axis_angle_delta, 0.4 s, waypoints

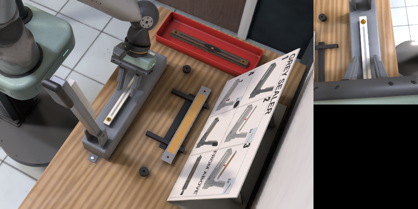R 478 -10 89, 0 -49 -87, -100 -1 0, 32. Camera 838 -514 1097, -23 43 -87, 88 47 0

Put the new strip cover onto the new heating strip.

position: 5.1 -0.3 1.4; gripper: 4.7
